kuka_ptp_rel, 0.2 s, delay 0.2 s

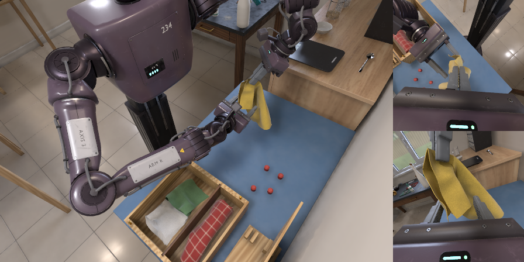R joints 63 31 -101 111 -8 10 70, 309 184 262, -16 96 -24, 96 9 -27, 62. L joints 133 71 -126 126 -78 46 -164, 310 212 351, -35 -43 -83, -77 63 0, 2. Torso joints 821. Base. Camera 651 -292 901, -48 34 -80, 69 72 -10

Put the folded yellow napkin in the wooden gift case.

R: PTP_REL {A1 0.23, A2 -0.89, A3 -0.55, A4 -0.64, A5 0.58, A6 -0.17, A7 0.22}
L: GRIP(0.0)
